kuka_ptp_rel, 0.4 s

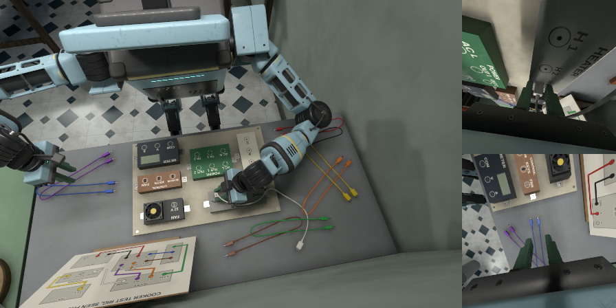R joints 139 78 -94 119 -71 95 -47, 400 -358 224, 0 18 -98, 100 0 1, 25. L joints 85 40 -65 105 88 -67 -35, 491 76 60, 0 -61 -79, 100 0 0, 25. Torso joints 395. Base. Camera 718 82 932, -40 7 -91, 16 99 0

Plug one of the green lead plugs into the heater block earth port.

L: PTP_REL {A1 2.14, A2 3.91, A3 3.07, A4 1.93, A5 4.60, A6 -3.48, A7 -0.89}
